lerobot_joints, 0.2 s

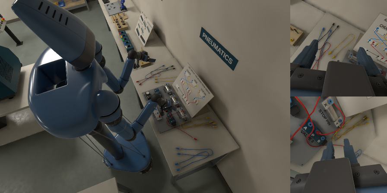R joints -28 1 115 -24 -90 -46, 505 -95 996, 54 -18 -82, 76 -32 57, 26. L joints 20 5 140 0 -95 0, 504 371 1178, 72 26 -64, 34 -94 0, 94. Torso joints 776. Base. Camera 175 -661 2134, 12 56 -82, 93 -34 -10
{"right_j1.pos": -27.9, "right_j2.pos": 0.6, "right_j3.pos": 114.6, "right_j4.pos": -24.4, "right_j5.pos": -89.7, "right_j6.pos": -45.7, "right_grip.pos": 27, "left_j1.pos": 20.1, "left_j2.pos": 4.9, "left_j3.pos": 140.2, "left_j4.pos": 0.0, "left_j5.pos": -94.9, "left_j6.pos": 0.0, "left_grip.pos": 100, "t1.pos": 776.5, "forward.pos": 0.0, "left.pos": 0.0, "turn_left.pos": 0.0}

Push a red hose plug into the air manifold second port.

{"right_j1.pos": -25.2, "right_j2.pos": 1.7, "right_j3.pos": 111.3, "right_j4.pos": -29.8, "right_j5.pos": -89.5, "right_j6.pos": -58.5, "right_grip.pos": 27, "left_j1.pos": 20.1, "left_j2.pos": 4.9, "left_j3.pos": 140.2, "left_j4.pos": 0.0, "left_j5.pos": -94.9, "left_j6.pos": 0.0, "left_grip.pos": 100, "t1.pos": 776.5, "forward.pos": -0.1, "left.pos": 0.0, "turn_left.pos": 0.0}
